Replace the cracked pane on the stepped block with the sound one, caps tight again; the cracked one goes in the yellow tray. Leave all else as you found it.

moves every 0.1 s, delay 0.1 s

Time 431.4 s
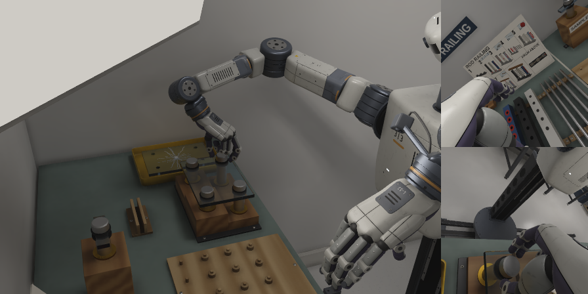C531 R500667525500600499600500504039t515520624i524574626m506574625r490540566l479539560e536608569 L552614364500600500595500531096t515512623i521394624m504394625r487393622l472396602e630612329

R500500501501449501500i500495499m500497500
R500500500501472500500i500495499m500495500
R500500501501490500500t500506499m500495499r500500499l500500499
Rt501513498i499493499m500493498r500500497l500500497
R499500500t501515497i499493498m500495498l501500497
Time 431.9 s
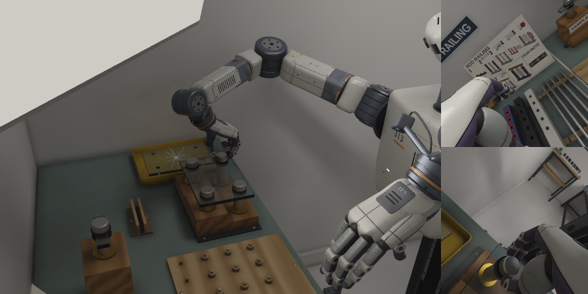C531 R500667525501600500587500549028t515524624i524567625m506567625r490540565l479539559e534607565 L552614364500600500595500531096t515512623i521394624m504394625r487393622l472396602e630613329

Rt501515497i499492498m500494498r500500497
Ri499491498m500493498r500500497l501501497
R500500500500513500500e502498502
R500501500500534501500t501515497r500500497
R500501500500553501500t501515496i499491498r500500497l500500498e510504516
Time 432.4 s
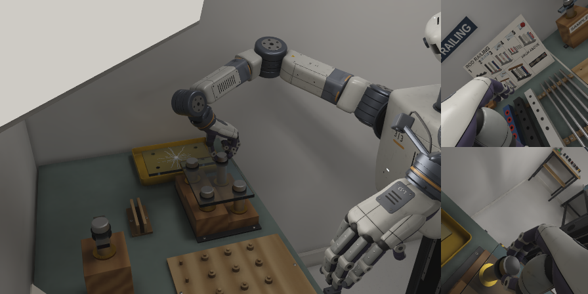C531 R500667525500600500592500540027t514525624i524566625m506567625r490540561l479540555e535607566 L552614364500600500595500531096t515512623i521394624m504394625r487393622l472396602e630613329

R500501500499561500500t502516496l500500498
R500500501499563500500t503516496r500501497l500500498e520508529
R500500501499563500500
R500500500500563500500e533509537
R500500500500563500500i498491497r499501499l500501499
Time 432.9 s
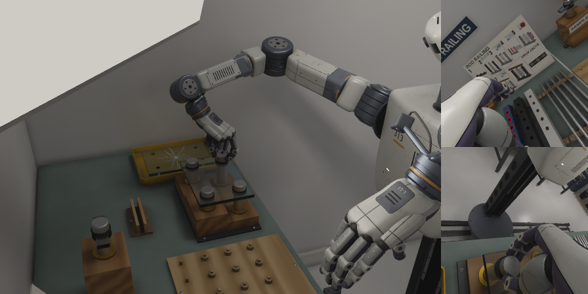C531 R500667525500600500583500444026t514525624i525566625m506567625r490541557l479540552e545611580 L552614364500600500595500531096t515512623i521394624m504394625r487393622l472396602e630612329

R500501500500562500500
R500501500500562501500
R500500500500562501500t504516496r500501499l500501499
R500500500499560500500
R500500500499557500500
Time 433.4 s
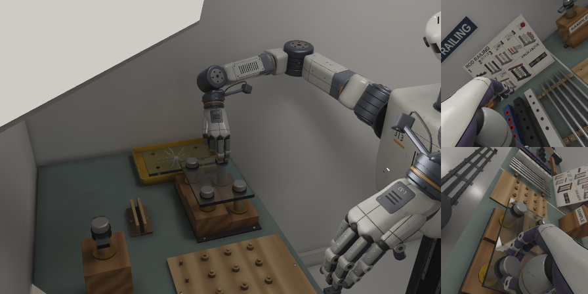C531 R500667525500600501495501400026t514525624i524566625m506567625r490542556l478541551e566620596 L552614364500600500595500531096t515512623i521394624m504394625r487393622l472396602e630612329

R500500500499554500500
R500500500500551500500
R500500500500550500500
R500501499500550500500
R500500499500551500500
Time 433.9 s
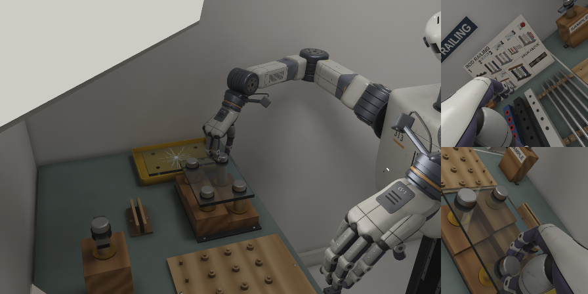C531 R500667525500600500420500440026t515525624i524566625m506567625r490542556l478542551e575625600 L552614364500600500595500531096t515512623i521394624m504394625r487393622l472396602e630612329

R500500500500553500500
R500500499501555500500e468478484
R500501499501558499500
R500500500501561499500
R500501500501563499500
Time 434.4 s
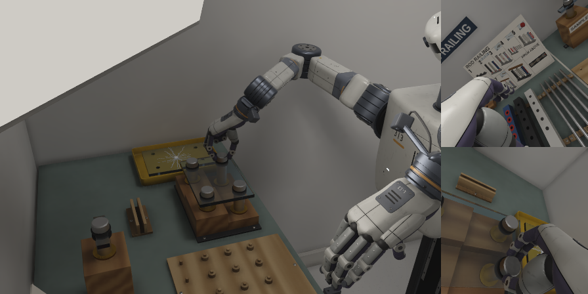C531 R500667525500600499403500525026t514525624i524566625m506567625r490542556l478542551e560616592 L552614365500600500595500531096t515512623i521394624m504394625r487393622l472396602e630612329

R500501499501564499500e448468454
R499500500501564499500
R499500500502564499500t506516496i498490498r500501500e461479456
R500501500502563498500e468483459
R500500500501560498500t504512497i498493498m500495498e477480464
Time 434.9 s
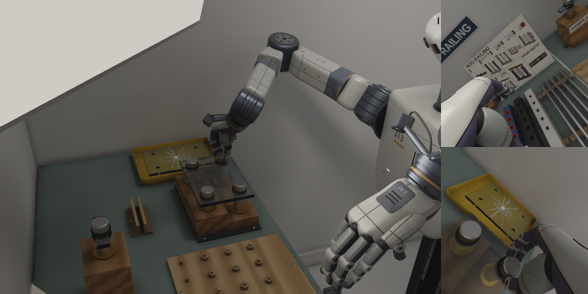C531 R500667525499600499472501596026t514525624i524566625m506567625r490543556l478542551e540605573 L552614364500600500595500531096t515512623i521394624m504394625r487393622l472396602e630612329

R499500500501542499500t501504499i500498499m500498499
R499500500501518499500t499499500i500501500m500501500r500499500
R500500500500484499500t500497500i500503500m500503500
R500500500500457499500t500495500i500505500m500505500e514499518
R500500500500441499500t500493500i500508500m500508500r500499502l500499504
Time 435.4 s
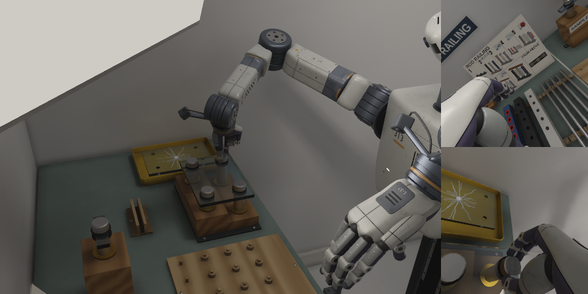C531 R500668525499600500503500600031t514523624i524569625m506569625r490542556l478542551e539602570 L552614364500600500595500531096t515512623i521394624m504394625r487393622l472396602e630613329

R501500500500437500500t501495500m501506500r500499506l500499503e530507536
R501500500500437500500t501498500r500499506l501498506
R501500500500437500500l500500503
R500500500500437500500r500500502l500500503
R500500501500438500500r500500502l500500502
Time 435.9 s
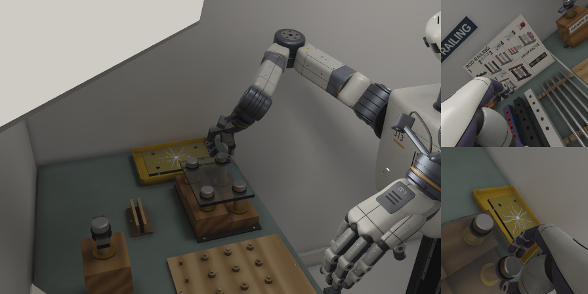C531 R500668525501600500410501544043t515518624i524576625m507576625r490541562l478540556e557611590 L552614364500600500595500531096t515512623i521394624m504394625r487393622l472396602e630612329

R500500501500441501500
R500500501499444501500r500500502
R499500501499446501500r500500502l500500501
R499500501499448500500
R499500501499449500500
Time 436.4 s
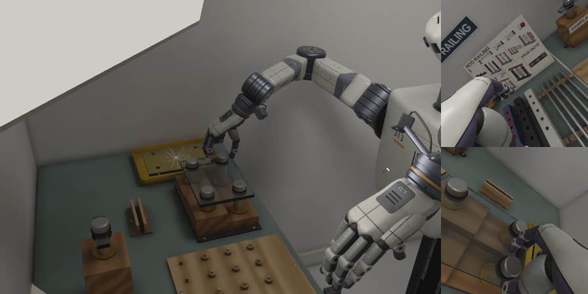C531 R500668525500600501408500461043t515518624i524576625m507576625r490541565l478540558e574625600 L552614364500600500595500531096t515512623i521394624m504394625r487393622l472396602e630612329

R499500500499450500500l501499501
R499500501499450500500
R499500500500448500500
R499500500500445500500
R500500499500441500500
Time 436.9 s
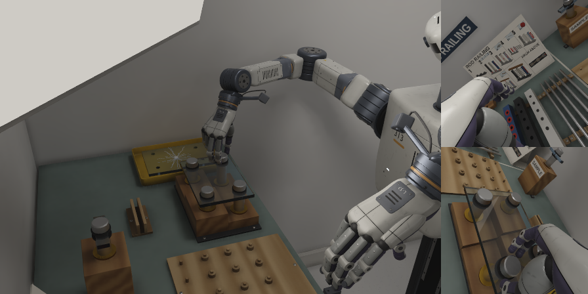C531 R500668525500600500476501403043t515518624i524576625m507576625r490541566l479539560e568621597 L552614364500600500595500531096t515512623i521394624m504394625r487393622l472396602e630612329

R500500500500438500500
R500500499500437500500e454479468
R500500499500437500500
R500500500500437500500e457482461
R500500500500437500500
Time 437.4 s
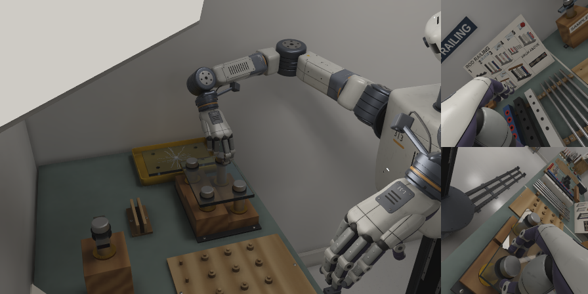C531 R500668525499600500571500429043t515518624i524576625m507576625r490541566l479539560e547612582 L552614364500600500595500531096t515512623i521394624m504394625r487393622l472396602e630613329

R500500500501437500500e467487462
R500500500501436500500e472488464
R500500501501437500500t500511500i499489500m500489500
R500500501501436500500t500504500i499498500m500498500e485491476
R500500500501449500500t500503500i500496500m500497500
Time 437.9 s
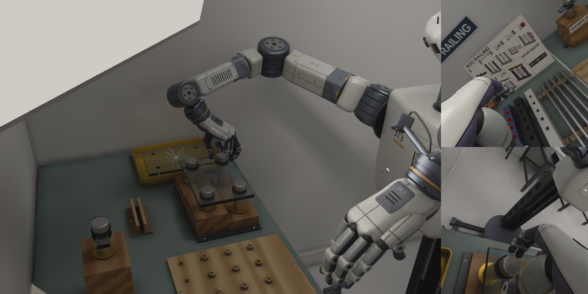C531 R500667525500600499599500515034t515522624i524571626m507571625r490541566l479539560e535608567 L552614364500600500595500531096t515512623i521394624m504394625r487393622l472396602e630613329

R500500500501471500500t500501500i500495500m500495500
Rt500499500i500495500m500495500
Ri500495500m500495500
Rt500504499i500497499m500499499
R499500500501504500500t501512498i499495498m499496498r500500498l500500498
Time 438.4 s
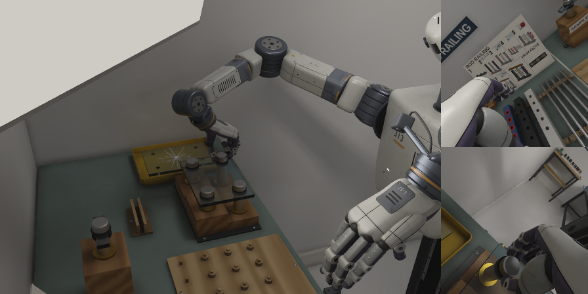C531 R500667525500600500587500549030t515523624i524567626m507568625r490541566l479539560e534606565 L552614364500600500595500531096t515512623i521394624m504394625r487393622l472396602e630613329

R499500500500523500500t502518496i499492497m499493497r500500497
R500500500500545501500i499491497l501500497e507504512
R500500501500559501500i499490498m500491497r500500497
R500500501500563500500r500500497l501501497e518506526
R500500500499563500500
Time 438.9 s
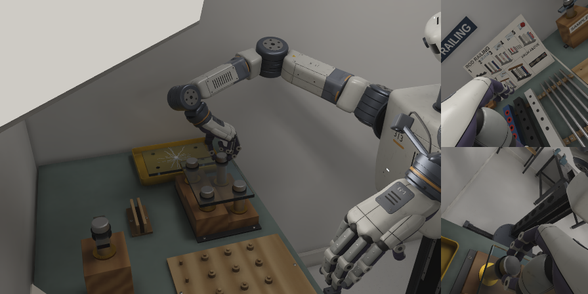C531 R500668525500600500600501493027t514525624i524567625m506567625r490541562l479539556e538609572 L552614364500600500595500531096t515512623i521394624m504394625r487393622l472396602e630613329

R500500500499563500500r500500497l500500498e532508537
R500500500500563500500t502516496l500500498
R500500501500563500500m500492498r500500497l500500498
R500500500500563500500
R500500500499563500500
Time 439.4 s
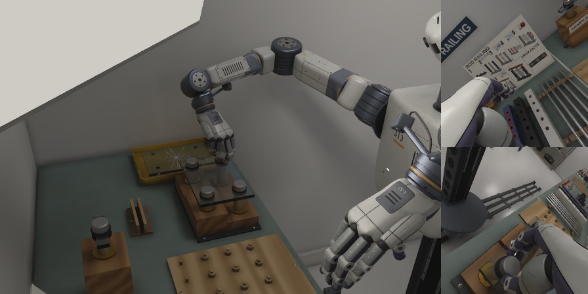C531 R500668525500600501545501410027t514525624i524566625m507567625r491540558l479540553e555615589 L552614364500600500595500531096t515512623i521394624m504394625r487393622l472396602e630613329

R500501500499561501500t503516496m499492497r499501499l500501499
R500501500500559501500
R500500500500555500500
R500500500500552500500r500501499l500501499
R500500500499551500500
